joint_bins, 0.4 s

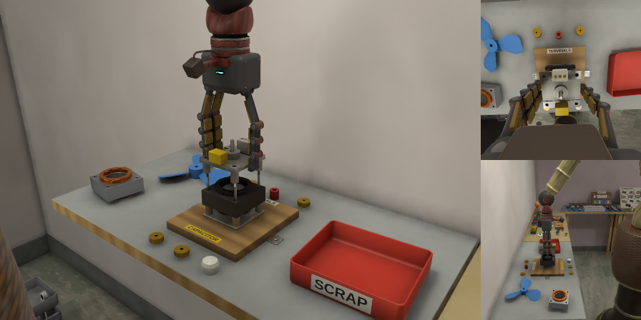R joints -17 21 38 86 0 35 3, 576 164 141, 0 0 -100, 23 -97 0, 83. Torso joints 313. Camera 171 -415 422, 54 75 -38, 80 -59 -1

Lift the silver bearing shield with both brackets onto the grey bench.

128 117 122 132 128 141 128 135 128
